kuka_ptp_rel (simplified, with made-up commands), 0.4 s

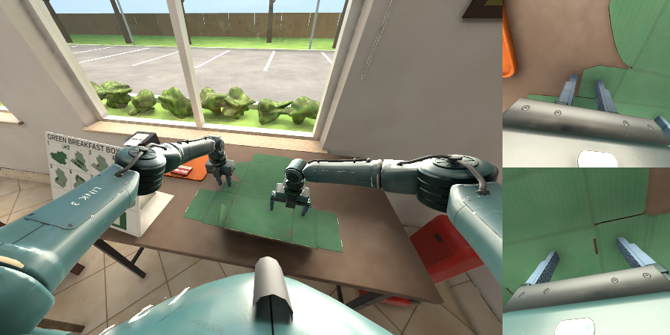R joints 80 21 -111 78 84 -64 68, 495 -101 15, 2 0 -100, -12 -99 0, 109. L joints 77 9 -112 28 111 -67 8, 613 170 14, -1 -9 -100, -15 -98 9, 34. Torso joints 414. Base. Head 5 42. Camera 108 7 570, 74 6 -67, 8 -100 0

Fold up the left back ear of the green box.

R: PTP_REL {A1 -0.28, A2 -0.35, A3 0.09, A4 -0.78, A5 0.08, A6 0.11, A7 -0.40}
R: GRIP(110.0)
L: PTP_REL {A1 0.88, A2 0.34, A3 -0.13, A4 2.64, A5 -0.61, A6 0.14, A7 2.29}
L: GRIP(34.7)
